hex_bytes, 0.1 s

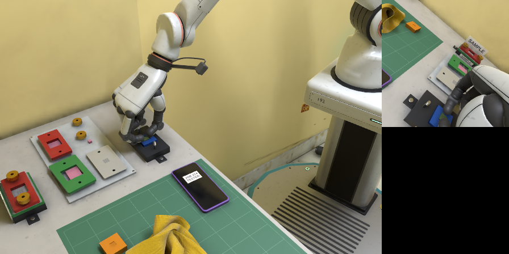R -125 628 777, 0 100 1, -75 1 -66, 1, tips 25 51 154, 26 82 156, 9 63 91, -14 60 81, -31 58 74. Camera 1449, 0 60 80, 100 0 0

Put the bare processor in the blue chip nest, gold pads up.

800800800800800800EFE8007D98007FF8267FF8008008408007F38338007F3826
